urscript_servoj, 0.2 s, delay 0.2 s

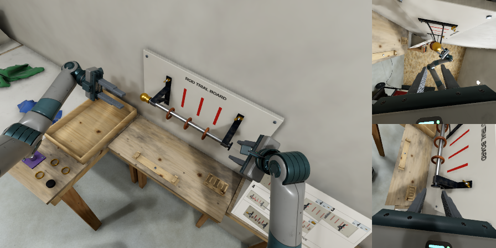R joints 46 24 -25 108 53 -97 125, 692 -124 331, 43 45 -78, 86 4 50, 50. L joints 31 35 5 65 121 -105 -151, 607 355 319, 5 -100 0, 30 2 95, 46. Torso joints 909. Base. Camera 231 -115 951, 56 25 -79, 56 -82 14
servoj([0.8071, 0.4113, -0.4352, 1.8928, 0.9259, -1.6886, 2.1840]) # right
rq_move(155) # right
servoj([0.5350, 0.6174, 0.0919, 1.1343, 2.1059, -1.8375, -2.6279]) # left
rq_move(163) # left
set_torso([0.909])
set_base([0.000, 0.000, 0.0000])

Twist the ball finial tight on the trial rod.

servoj([0.7930, 0.5175, -0.4145, 2.0674, 1.0329, -1.7374, 2.2968]) # right
servoj([0.5360, 0.6172, 0.0911, 1.1327, 2.1055, -1.8381, -2.6286]) # left
set_base([0.000, 0.000, 0.0001])
